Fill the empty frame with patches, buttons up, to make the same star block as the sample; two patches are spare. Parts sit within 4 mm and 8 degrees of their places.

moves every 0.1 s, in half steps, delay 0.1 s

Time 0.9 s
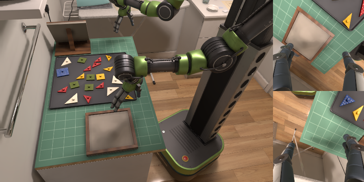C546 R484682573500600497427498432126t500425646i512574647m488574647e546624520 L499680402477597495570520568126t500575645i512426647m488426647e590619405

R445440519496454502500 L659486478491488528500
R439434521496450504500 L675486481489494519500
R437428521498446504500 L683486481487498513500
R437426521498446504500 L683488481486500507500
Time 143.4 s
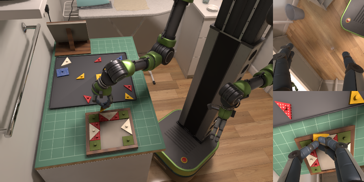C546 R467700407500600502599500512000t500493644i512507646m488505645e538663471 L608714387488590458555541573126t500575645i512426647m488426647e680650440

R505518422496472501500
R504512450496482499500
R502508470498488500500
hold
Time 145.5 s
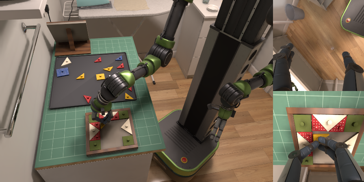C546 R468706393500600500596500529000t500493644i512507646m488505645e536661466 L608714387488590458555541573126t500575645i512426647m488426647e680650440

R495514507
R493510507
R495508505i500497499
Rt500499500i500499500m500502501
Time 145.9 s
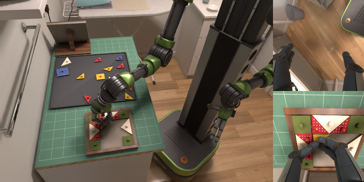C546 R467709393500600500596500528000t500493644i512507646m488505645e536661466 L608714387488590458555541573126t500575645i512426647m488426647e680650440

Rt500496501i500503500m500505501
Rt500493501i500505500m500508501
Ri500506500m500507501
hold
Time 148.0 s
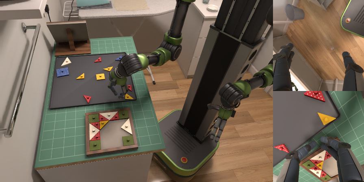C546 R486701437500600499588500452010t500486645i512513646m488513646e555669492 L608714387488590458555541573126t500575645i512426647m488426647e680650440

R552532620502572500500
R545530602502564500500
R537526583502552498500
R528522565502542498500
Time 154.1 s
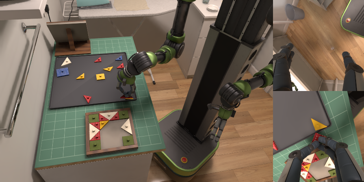C546 R493699427500600501600500492000t500494644i512508646m488505646e557669494 L608714387488590458555542573126t500575645i512426647m488426647e680650440

R490502382498412500500
R492504384498414500500
R492510395498422500500
R492516407498432500500
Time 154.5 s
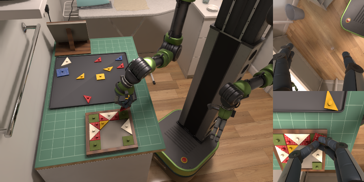C546 R492700409500600501592499538000t500494644i512508646m488505646e552668485 L608714387488590458555542573126t500575645i512426647m488426647e680650440

R494518426496446499500
R495518444496460499500
R497514465498474502500
R498510479498484502500
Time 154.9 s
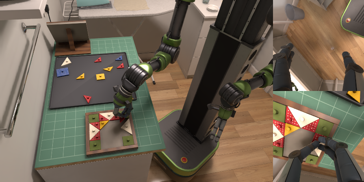C546 R491703399500600501580500561000t500494644i512508646m488505646e549667480 L608714387488590458555541573126t500575645i512426647m488426647e680650440

hold
hold
hold
hold
hold
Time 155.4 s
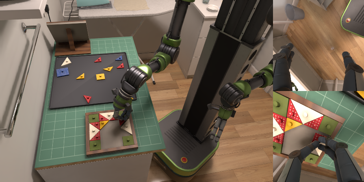C546 R491703397500600500577500563000t500494644i512508646m488505646e549667480 L608714387488590458555541573126t500575645i512426647m488426647e680650440

hold
hold
R502498502
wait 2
R504506503500502500500
R506510503500504500500
R506516503
R504516503500504500500
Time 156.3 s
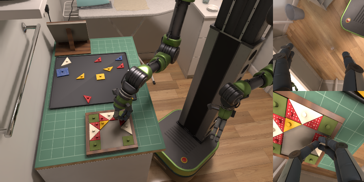C546 R491705397500600500578500562000t500494644i512508646m488505646e549667480 L608714387488590458555541573126t500575645i512426647m488426647e680650440

R502516502
R502516502
R503514505
R507512507
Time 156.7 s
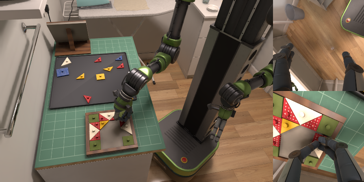C546 R491707398500600500579500561000t500494644i512508646m488505646e550667481 L608714387488590458555541573126t500575645i512426647m488426647e680650440

R507508507
R505508505
Rt500500499i500500499m500501500
Rt500496501i500503501m500505501
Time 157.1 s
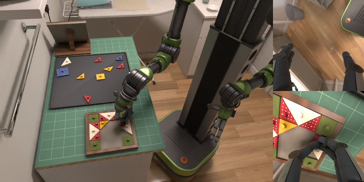C546 R492708398499600500579501561000t500493644i512507646m488505646e550667482 L608714387488590458555542573126t500575645i512426647m488426647e680650440

R504506503t500493501i500505501m500508501
Rt500493502i500506501
Rt500492502
Rt500494502i500502500m500503500
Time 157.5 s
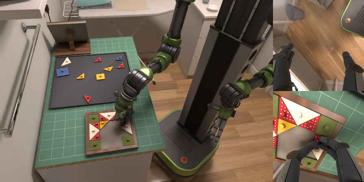C546 R492709398500600500579501561008t500487645i512512647m488511646e550667482 L608715387488590458555542573126t500575645i512426647m488426647e680650440

Rt500496501
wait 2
R500488500t500499500
R500476502
R496462509500504500500t500501500
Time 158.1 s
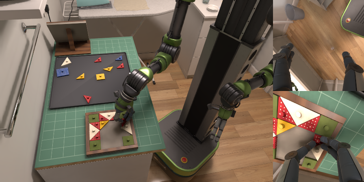C546 R492708398500600500579500561012t500484646i512513647m488513646e550667482 L608714387488590458555542573126t500575645i512426647m488426647e680650440

R492456521500512500500t500502500
R483456546500526500500
R473462574500540500500
R461472605500556500500
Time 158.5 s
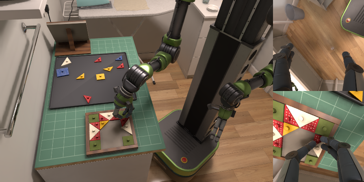C546 R491702402500600500584500555011t500485646i512513647m488513646e550668483 L608714387488590458555541573126t500575645i512426647m488426647e680650440

R453482627500570500500
R446490640500580500500
R445496646502586500500
R443498646502588500500
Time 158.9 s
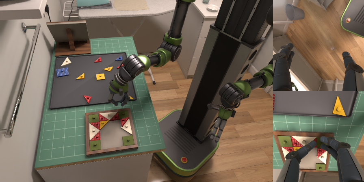C546 R483699421500600499598500521010t500486646i512513647m488513646e553668490 L608714387488590458555542573126t500575645i512426647m488426647e680650440

R445500646502588500500
R446500644502588500500
R446500642502588500500
R446500640502588500500
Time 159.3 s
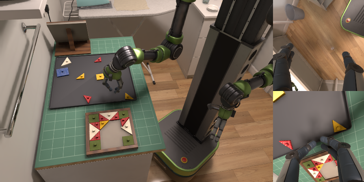C546 R474699444500600499596500473010t500486646i512513647m488513646e554669493 L608714387488590458555542573126t500575645i512426647m488426647e680650440

R446500640502588500500
R446500640502590500500
R446498640502590500500
R446498640502590500500
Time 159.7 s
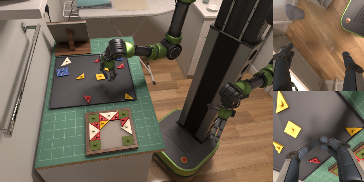C546 R466699466500600499573499431010t500486646i512513647m488513646e551668492 L608714387488590458555542573126t500575645i512426647m488426647e680650440

R446500642502588498500
R444508644502588498500
R443518646502588498500
R443526646504586501500
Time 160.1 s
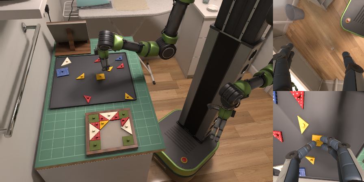C546 R457700488500600499532499405010t500486646i512513647m488513646e541667492 L608714387488590458555542573126t500575645i512426647m488426647e680650440

R446532642504582501500
R453532629502574500500
R458528614502564500500
R468522590502550500500
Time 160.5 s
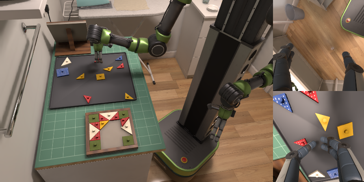C546 R448705510500600499489499401010t500486646i512513647m488513646e530664496 L608714387488590458555542573126t500575645i512426647m488426647e680650440

R475518566502536500500
R486514542502522500500
R493510523500514500500
R498504510
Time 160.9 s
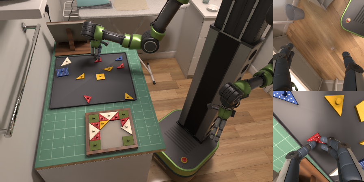C546 R444708521500600500469500405010t500486646i512513647m488513646e524662498 L608714387488590458555542573126t500575645i512426647m488426647e680650440

hold
hold
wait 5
R504506499
R504512499
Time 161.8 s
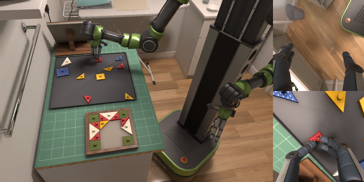C546 R444708521500600500467500406010t500486646i512513647m488513646e524662499 L608714387488590458555542573126t500575645i512426647m488426647e680650440

R504516499
R504514499
hold
hold
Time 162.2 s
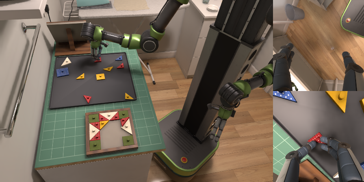C546 R444711521500600500467500406010t500486646i512513647m488513646e524662499 L608714387488590458555542573126t500575645i512426647m488426647e680650440

hold
Rt500505500i500496500m500496500
Ri500495500
Rt500506500i500495500m500496500
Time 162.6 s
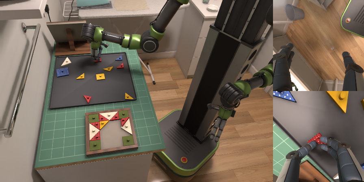C546 R445711521500600500467500406005t500489646i512511647m488511646e524662499 L608714387488590458555542573126t500575645i512426647m488426647e680650440

Rt500506500i500495500m500495500
Ri500495500
Rt500500499m500495500
Rt500503498i500497498m500499499
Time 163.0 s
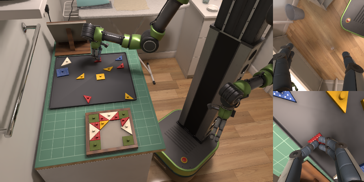C546 R445711521500600500467500406000t500492646i512508648m488506647e524662499 L608714387488590458555542573126t500575645i512426647m488426647e680650440

Rt500505497i500496497m500499498
Ri500497498m500500499
Ri500496499m500499500
Rt500503499i500495498
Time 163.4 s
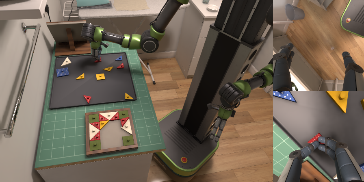C546 R445711521500600500467500406000t500494645i512508647m488505645e524662499 L608714387488590458555542573126t500575645i512426647m488426647e680650440

Rt500501500i500497499m500499500
Rt500499500i500500499m500500499
Rt500498500i500502500m500502500
Rt500497500i500503500m500504500
Rt500495500i500505500m500505500
Rm500503500
hold
Rt500497500m500502500
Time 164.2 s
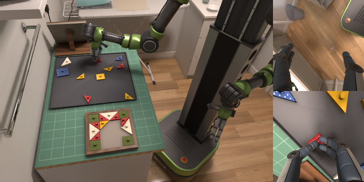C546 R445711521500600500467500406005t500489645i512512647m488509645e524662499 L608714387488590458555542573126t500575645i512426647m488426647e680650440

R500498500t500498501m500502501
Rt500498501m500503501
R498498502
hold
Rt500505500i500495500m500496500
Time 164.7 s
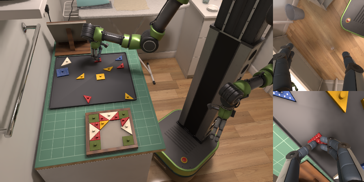C546 R444711521500600500467500406009t500486645i512513647m488512646e524662499 L608714387488590458555542573126t500575645i512426647m488426647e680650440

hold
Rt500505500i500495500m500496500
Rt500505500i500495500m500496500
Rt500501500i500499500m500496501
